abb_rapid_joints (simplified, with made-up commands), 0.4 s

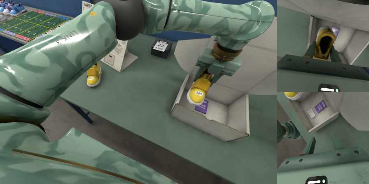R joints 107 71 -87 100 145 -105 -4, 477 -340 226, 2 37 -93, 92 -37 -13, 52. L joints 110 -8 -101 61 136 -101 95, 523 -83 172, 0 0 -100, -6 -100 0, 44. Torso joints 278. Base. Head 25 55. Camera 156 29 502, 52 24 -82, 42 -91 0
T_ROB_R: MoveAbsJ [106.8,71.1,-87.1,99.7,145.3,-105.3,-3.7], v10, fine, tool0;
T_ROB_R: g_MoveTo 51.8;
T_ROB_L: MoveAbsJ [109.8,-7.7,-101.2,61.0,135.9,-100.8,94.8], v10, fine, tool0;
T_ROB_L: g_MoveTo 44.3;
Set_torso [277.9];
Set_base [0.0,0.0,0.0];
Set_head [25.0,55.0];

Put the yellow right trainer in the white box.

T_ROB_L: MoveAbsJ [100.7,-8.6,-103.9,59.3,125.6,-93.0,91.5], v300, fine, tool0;
T_ROB_L: g_MoveTo 39.0;
Set_base [0.0,0.1,0.0];
